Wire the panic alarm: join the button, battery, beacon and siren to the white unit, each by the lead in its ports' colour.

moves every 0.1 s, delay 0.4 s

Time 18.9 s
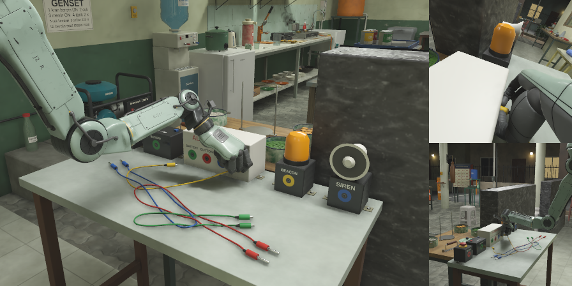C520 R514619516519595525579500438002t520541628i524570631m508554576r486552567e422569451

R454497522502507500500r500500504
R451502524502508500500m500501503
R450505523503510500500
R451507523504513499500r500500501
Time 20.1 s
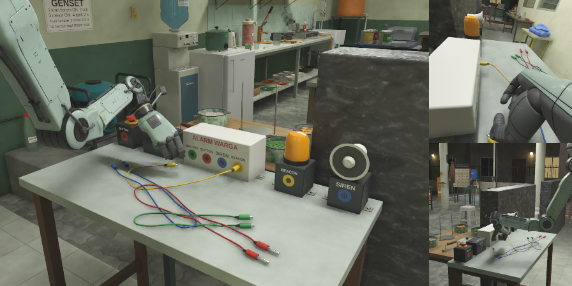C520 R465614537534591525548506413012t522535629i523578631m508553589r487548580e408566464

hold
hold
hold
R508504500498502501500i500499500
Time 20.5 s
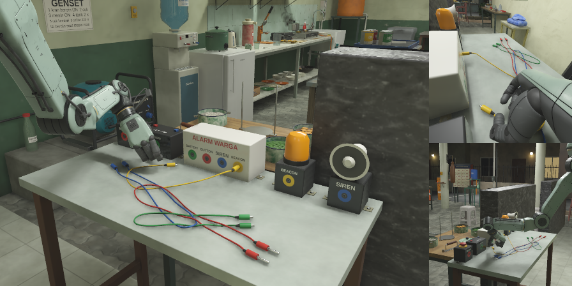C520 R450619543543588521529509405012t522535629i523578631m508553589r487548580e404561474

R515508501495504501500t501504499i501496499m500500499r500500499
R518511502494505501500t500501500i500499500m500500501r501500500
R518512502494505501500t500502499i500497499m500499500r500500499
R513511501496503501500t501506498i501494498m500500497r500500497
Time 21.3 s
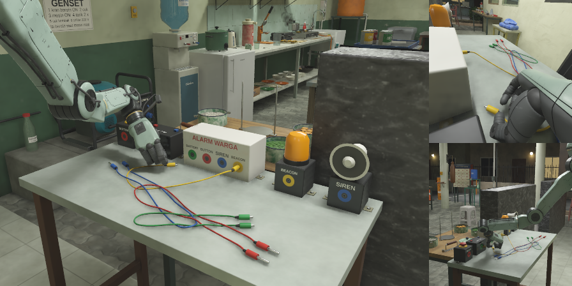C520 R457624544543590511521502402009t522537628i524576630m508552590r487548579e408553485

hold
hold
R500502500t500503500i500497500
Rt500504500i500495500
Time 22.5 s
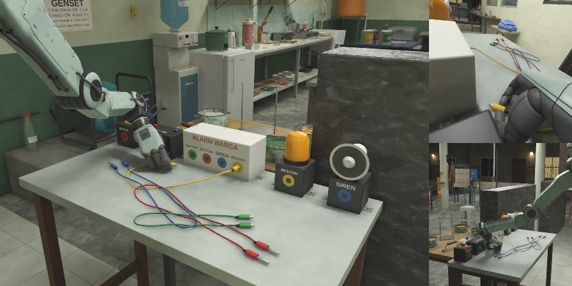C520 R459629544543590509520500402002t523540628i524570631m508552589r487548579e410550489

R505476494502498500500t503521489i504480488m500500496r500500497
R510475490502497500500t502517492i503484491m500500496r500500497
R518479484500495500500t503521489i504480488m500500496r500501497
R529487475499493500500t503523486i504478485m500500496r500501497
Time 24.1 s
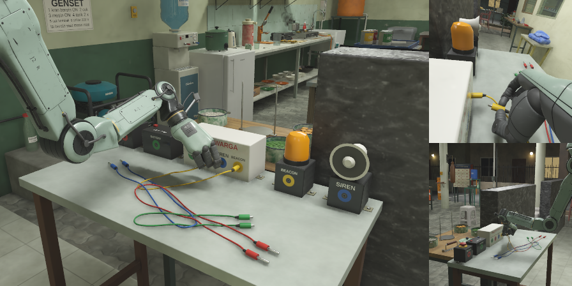C520 R498613510532592520552501414000t522543628i525568630m508553576r487551567e416570450

R541501465499490500500
R540501465499490500500
R537503470498491500500
R533507479499493500500
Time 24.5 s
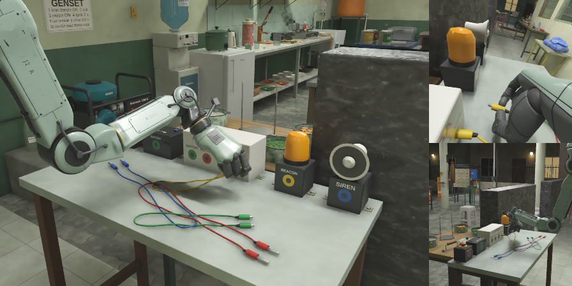C520 R516613495527593524565501424000t522543628i525568630m508553576r487551567e418572442

R526510490499495500500
R517513502
R510512509
R506507509
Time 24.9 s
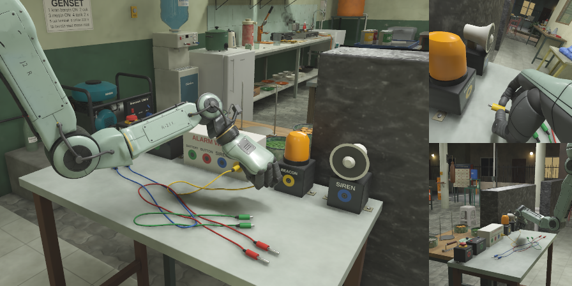C520 R534614481522594526576501434000t522543628i525568630m508553576r487551567e423572438

R504503507t505525484i505477483m500501499r500501500
R505501506t505521487i504480486m500501498r500502499
R504500505t504517490i503483490m500501497r500501498
Rt503513493i502487493r500501498
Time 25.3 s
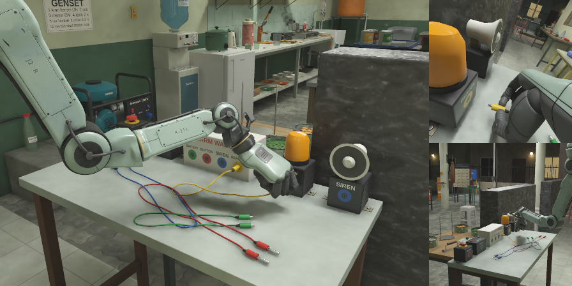C520 R542619480520594526579500438000t522543628i525568630m508553576r487551567e429570439

R500500501t503512494i502489494m500500499r500500499
Rm500500501r500500501
hold
R501500502501499499500
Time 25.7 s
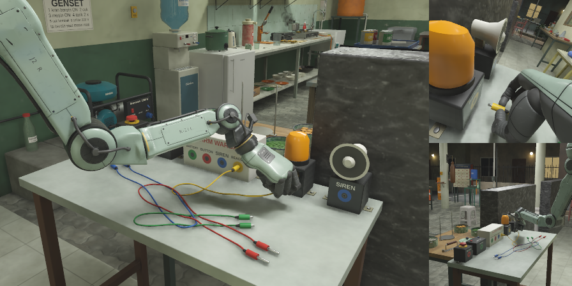C520 R544620483520594526578500438000t523543628i525568630m508555574r486552566e431568441

R503499505502498499500
R504498507502498499500
R505498509503498498500
R505499509
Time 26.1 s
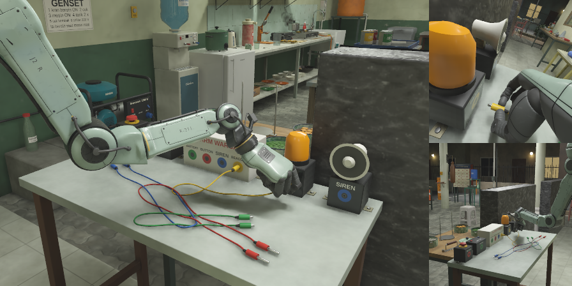C520 R544620483521594526578500438000t524542628i526568631m508555574r486552566e431568441

R504499507
R504499506
R503500504
R502500503
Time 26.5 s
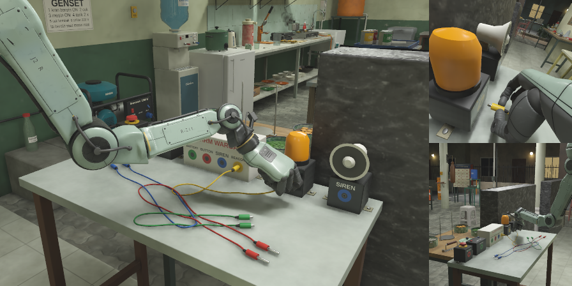C520 R546619487522593530580500440000t524542628i526568631m508555574r486552567e432568441

R502500503
R502500503t502515492i501486491m500499501r500499501
R502499504t503518490i502484489
R503499505501501500500t503520488i502481487
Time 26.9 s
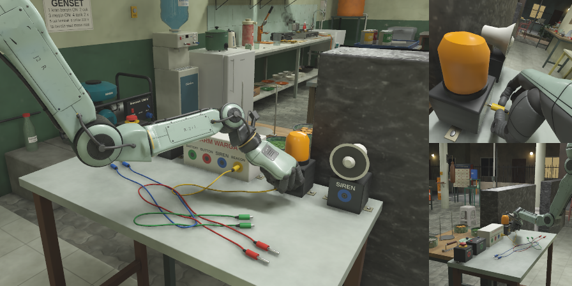C520 R547619489522593530580500440000t524542628i526568631m508555574r486552567e434567443

R503499505t504523487i502478485
R504500506t506525485i505477484
R505500507500501500500t506526484i505476483
R506499509
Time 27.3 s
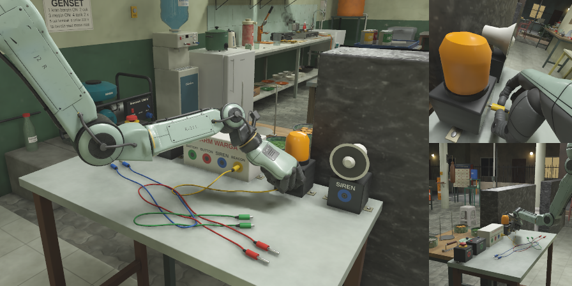C520 R548619490522593530580500440000t523542628i527568631m508554575r487552567e434567443

R507499510
R506500510
R505499508t505526484
R505499508500500499500
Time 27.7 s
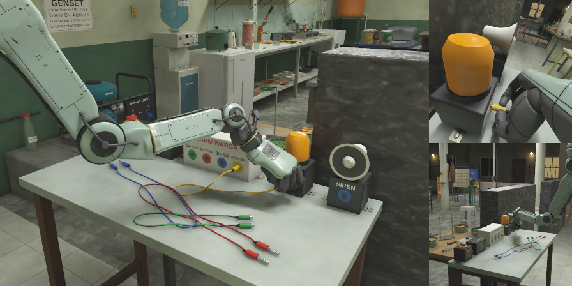C520 R548619491522593531579501439000t522543628i525568630m508554575r486551567e436566444

hold
hold
R503499504t503515492i503485491
R501499502t500501499i500498499
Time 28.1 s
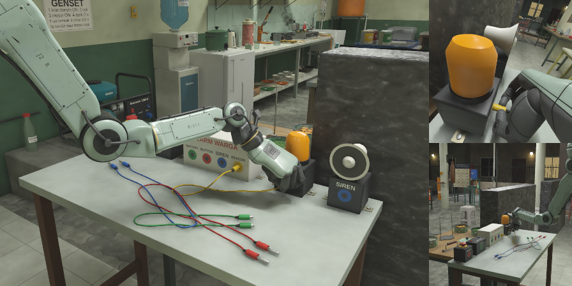C520 R549619492522593531579501439000t521543628i525568630m508554575r486551567e437565445

R501500502t500499500i499500500
R501500502i499500500
R500500501499500501500t501499500i500501500
R500499501
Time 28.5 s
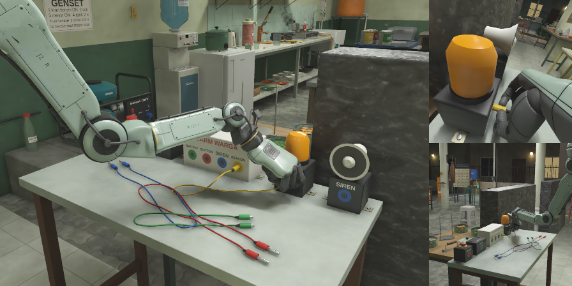C520 R549619492523592531579501438000t521543628i525568630m508554575r486551567e436566445

R499492500t500495500i499504499
R496483497500501500500t501492501i499509499m500499506r500498505
R488478492500506500500t501494501i499508500m500499507r500497508
R480479486500512500500i499504501m500501508r500497508
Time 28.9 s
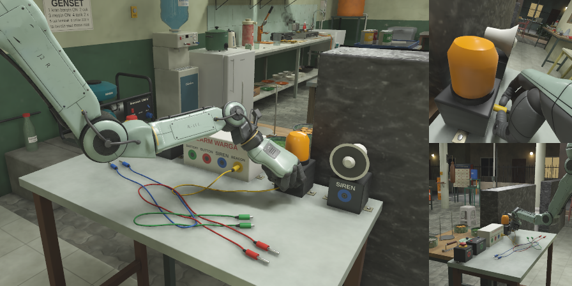C520 R549619492523593530579501439002t520541628i524570631m508554575r486551567e436566445

R470488481499519501500t501500500m500500507r500499506
R464497478499524501500i500499500m500500506r500500504
R461504477499526501500m500499504
R461507476499527502500m500500503r500500502
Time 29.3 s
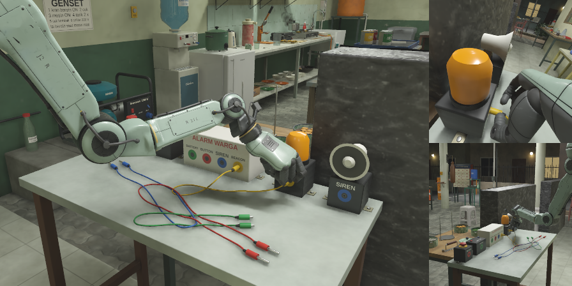C520 R547612490524593529576501435012t521535628i523578630m508553580r487549572e434566445

R462510475499527502500
R462513476499527502500
R464514478499525502500
R468513480499523502500
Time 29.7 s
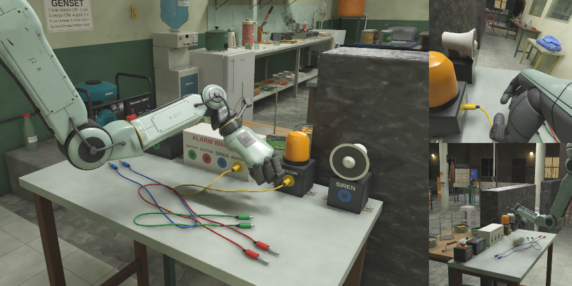C520 R532610480532593520551501414012t522535628i523578631m508553588r487548579e427570443

R475511483499518502500
R482508488499512502500
R491505494499507501500
hold
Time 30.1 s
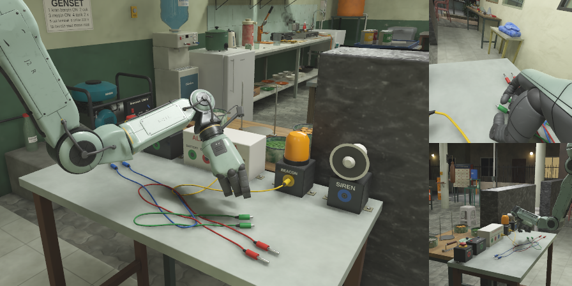C520 R516614469535593506513501401012t522535628i523578631m508553590r487548580e422571441

hold
R500500500
R501501499
R507506497496500501500
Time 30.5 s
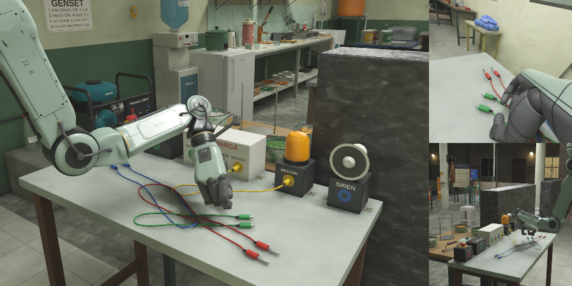C520 R508618463535594498493500400012t522535628i523578631m508553590r487548580e420572441

R514513496492500501500
R517517496491500501500
R516518498492500501500
R510514504497500500500
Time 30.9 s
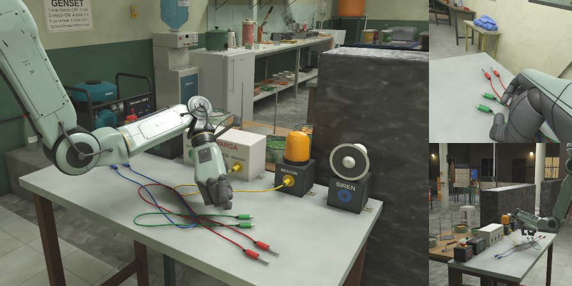C520 R508618463534594498493500400012t522535628i523578631m508553590r487548580e421571441

R504508509502500499500
R501502510506499499500
R500500508509499499500
R500503504508500499500
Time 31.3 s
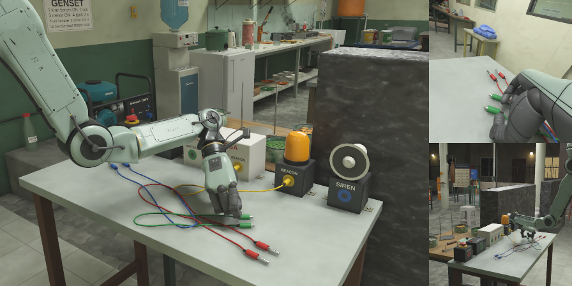C520 R515625461533593486493487401012t522535628i523578631m508553590r487548580e428568446

R500506501506500500500
hold
R500501500501500500500
hold
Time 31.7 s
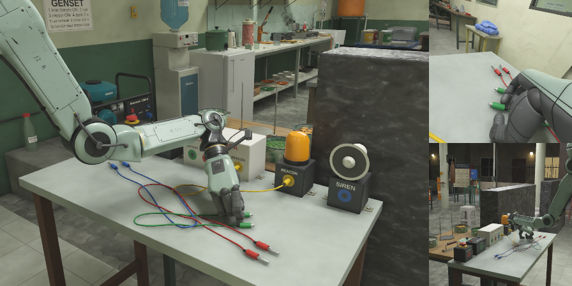C520 R516627466534594493493495400012t522535628i523578631m508553590r487548580e428568447

hold
R500502500t500503500i500497500
Rt500504500i501495500
hold
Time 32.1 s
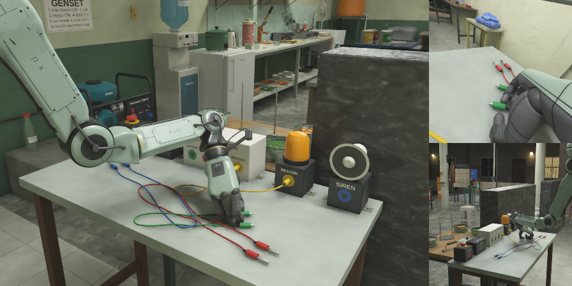C520 R516629466534594498493500400012t522535628i523578630m508553590r487548580e428569445

R500502500i501495500
Rt499502500i500495500
hold
Rt499502501i500496501
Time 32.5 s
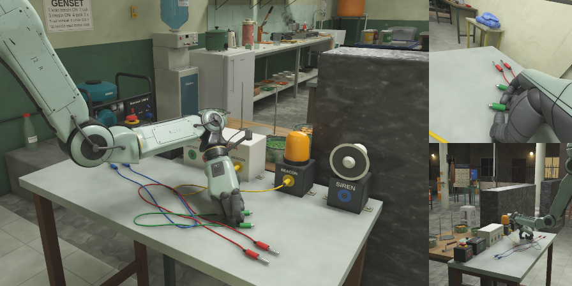C520 R516629466534594498493501400007t523537628i524574630m508553590r487548580e428569445

Rt500503499i501496498m500500499r500500499
Rt502514493i503486492m500500496r500500497
R500501500t503523486i505478484r500500496
R500492500t503525485i505478484m500500496r500500496
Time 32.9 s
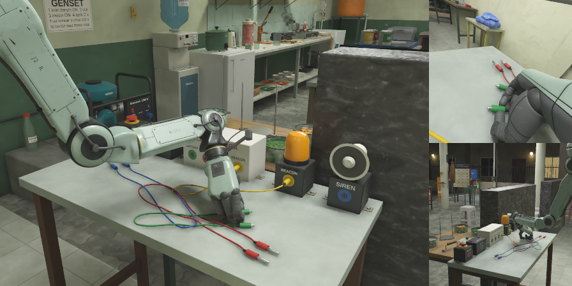C520 R516629466534594498493501400003t522539628i524570630m508553590r487548580e428569445

R499481500t503526486i504478486m500500496r500500496
R495472505500498500500t502522489i504481489m500500496r500500497
R490470512500494500500t501517491i503484491m500500496r500501497
R481478523500489500500t501516491i503485491m500500496r500501497
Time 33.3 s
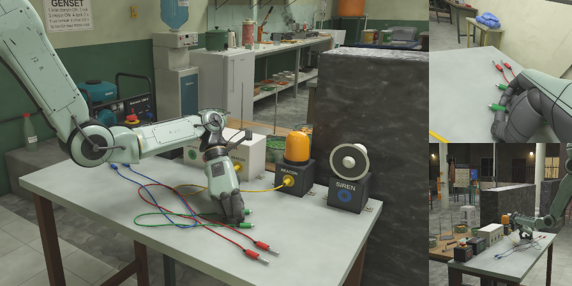C520 R516629466534594498493500400000t523541627i525567629m508553586r487548576e428569445

R472488533500484501500t502519489i504482489m500500496r500501497
R468493538499482501500t503521487i504480487m500500497r500501497
R468494538499482501500t503524485i505478485m500501497r500501497
R468495538500481501500t503526483i505476483r500501498
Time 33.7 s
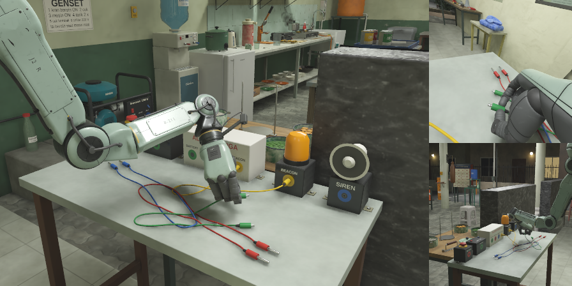C520 R513617470534594501500501400000t523542628i525567630m508553581r487549572e425570445

R468496538500481501500r500502499
R468497538500481501500
R468498539501481501500
R468500539501482501500
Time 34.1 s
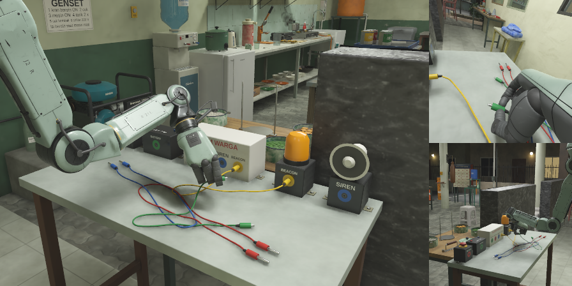C520 R498613487531595508527500404000t523542628i525567630m508554577r487550568e416572444

R468500539500482501500
R469500538500481501500
R471502537500482501500
R479506533500486501500
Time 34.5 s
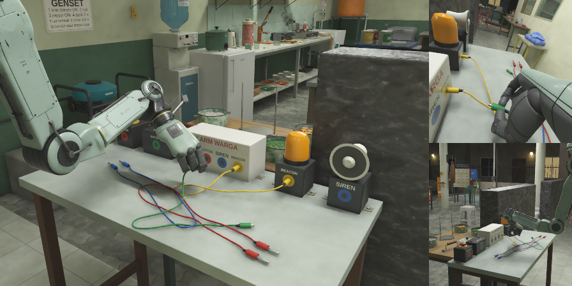C520 R483612504527595517553500415000t523542628i525567630m508554576r487552568e410573443

R489509528500490501500
R499512521
R505513514501498501500
R506509509
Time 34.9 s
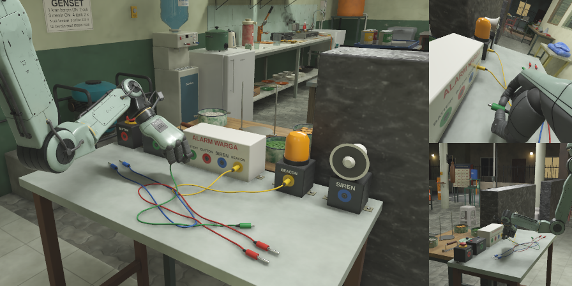C520 R469613521521595522574499433000t523542628i525567630m508554576r487552568e406573444

R505504506
R504500505t503524484i505477484
R504500506t502521487i504480487m500501498r500501498
Rt501517490i503483490m500501497r500501497
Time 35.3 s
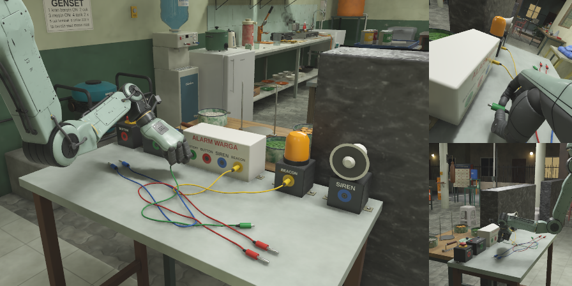C520 R469618529518596523578500438000t523542628i525567630m508554576r487552568e406572449

Rt501513493i503487493
Rt501511494i502488494m500500499r499500500
Rm500499501r500500501
hold
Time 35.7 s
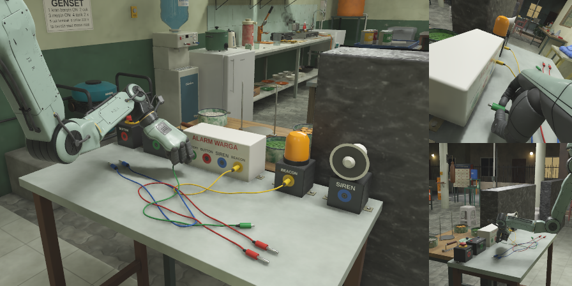C520 R471619532518595524578500438000t523542628i525567630m508555575r486553566e408571452

hold
R501500501499500501500
R501500501498500501500
R502499501497501502500
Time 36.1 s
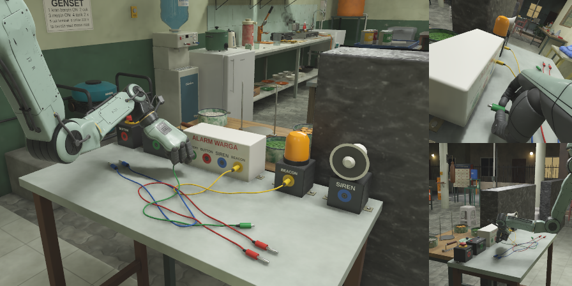C520 R471619531518595524578500438000t522541628i525567630m508554574r486553566e408571452

R502499502496501503500
R502499503496500503500
R502500503495500503500
R503500502495500503500
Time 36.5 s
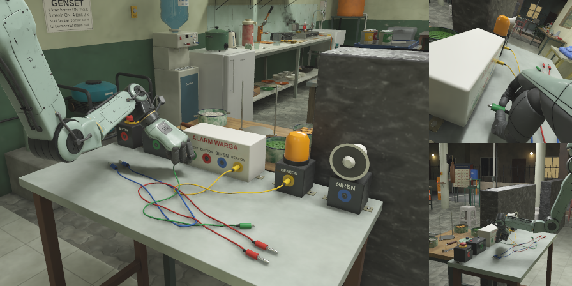C520 R471619532517596521578500438000t522541628i525567630m508554574r487553566e408570453

R502500501496500503500
R501499502498500502500
R501500501498501501500
R501500500
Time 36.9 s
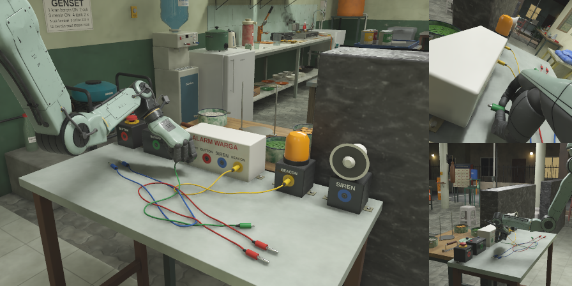C520 R472619532513598514578499437000t522541628i525567630m508554574r487553566e410568458

R500500500500500501500
hold
hold
R501499501501500499500
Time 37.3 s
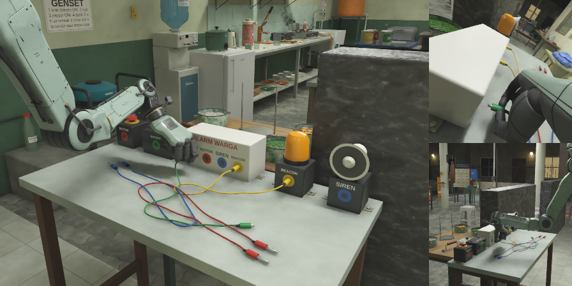C520 R472619533510599510578499437000t522541628i525567630m508554574r487553566e412567461

R501499502503500498500
R500500502504499497500
R500500502505499496500
R501500503506500496500
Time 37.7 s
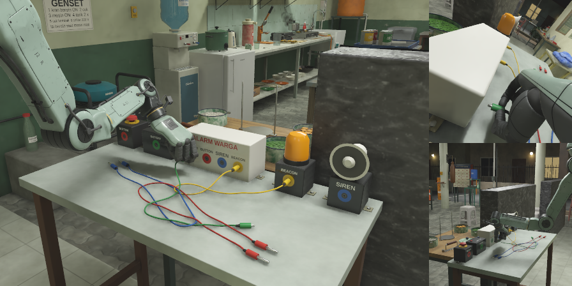C520 R472619533510599511578499437000t522541628i525567630m508554574r487553566e412567461

R501500503506500496500
R501501503505499497500
R502501503504499498500
R503500504502500498500
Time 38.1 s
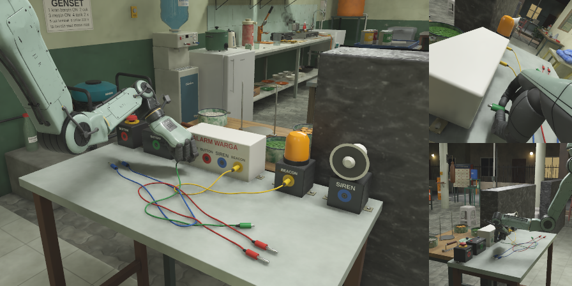C520 R473619534514597518578500438000t522541628i525567630m508554574r487553566e411568459

R504500506
R503500506
R502500504
R502499503t502514492m500500501r500499501
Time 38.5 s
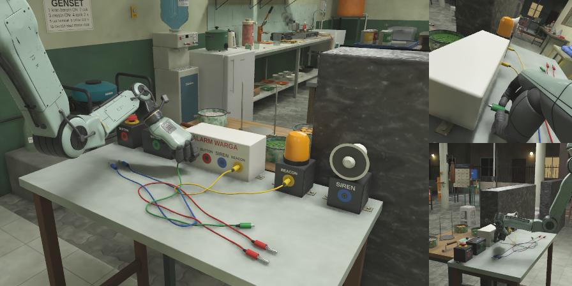C520 R474619536518595525579501438000t522541628i525567630m508554574r487553566e410569456

R502499503500501500500t503517491i503485492
R502499504t504519489i504483490m500500501
R502499505t504522487i504480487
R503499506t505524485i505478485
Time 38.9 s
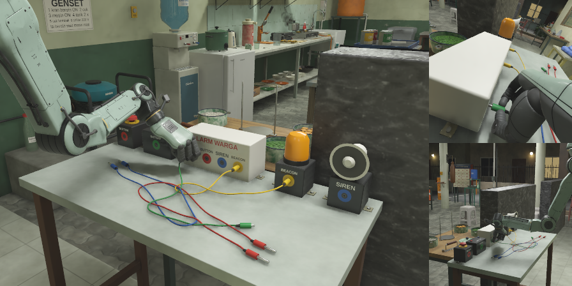C520 R475619538519595524579500438000t522541628i525567630m508554574r487552566e410569458

R503499506501501500500t505527483i506476483
R504499507t505526483
R506499509500501500500
R507498510
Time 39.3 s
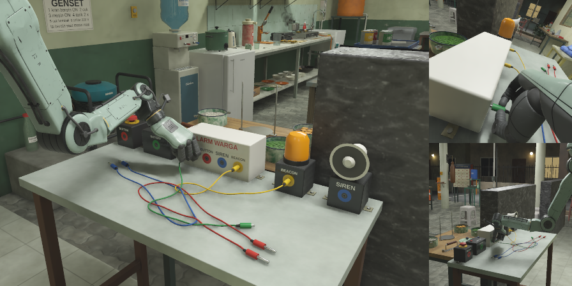C520 R475619538519595524578500437000t522542628i525567630m508554575r487552567e411568459

R506499509
R506499509
hold
hold
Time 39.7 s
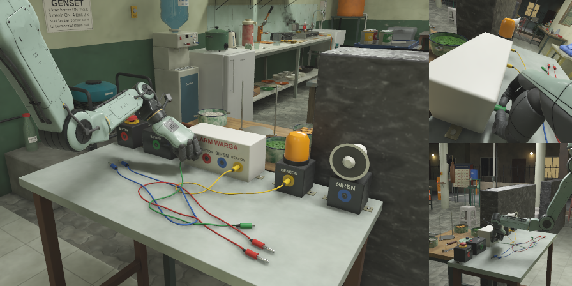C520 R476619540519595524577501436000t521543628i525567630m508554575r487552567e411567461

R503499505t503513493i503486492
R501499501t501500500i500499500
R500499501t500499500i500501500
hold
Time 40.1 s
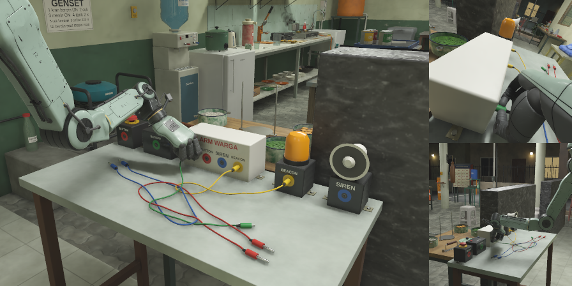C520 R476619540519595524577500436000t520543627i525568630m508554575r487552567e412567462

Rt500500499
R500499500t500499500i500500499
R499490499t501495500i500504500m500500501r500500501
R496481498500499500500t502492500i499510499m500499506r500498506
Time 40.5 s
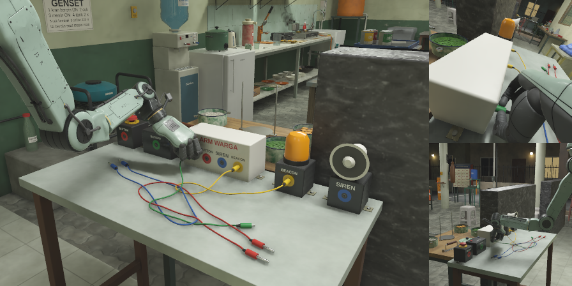C520 R476619540520595525577501436002t520541628i524569631m508554575r487552567e411567461

R486478496500493500500t502494501i499509500m500499507r500497508
R475480493500486500500t501498501i499504500m500500507r500497508
R465488493500479499500m500500507r500499506
R459497493500474499500m500500506r500500504
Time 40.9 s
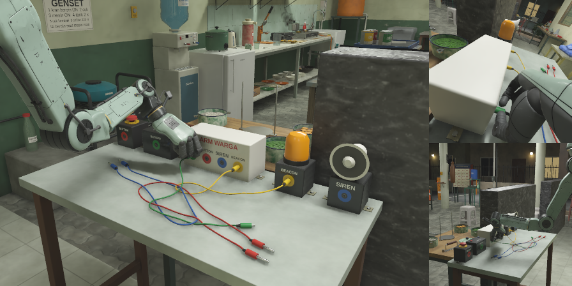C520 R476616540519595525577501436006t520538628i524572630m508554576r487551568e411567461

R457502493501472500500m500499505
R456504493501471500500
R456506493501471500500r500500501
R456508493501472500500
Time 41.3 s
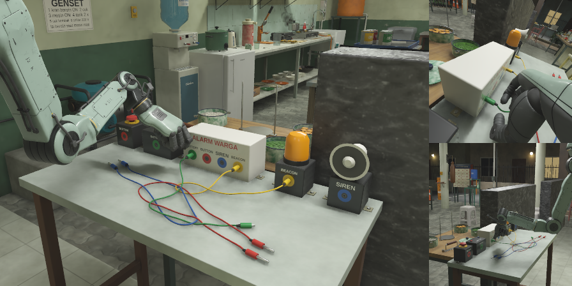C520 R463609538513595529590500457012t522535629i523578630m508553586r487548578e406571451

R457510494501472500500
R457512494501472501500
R459513495502473501500
R463512495502476501500
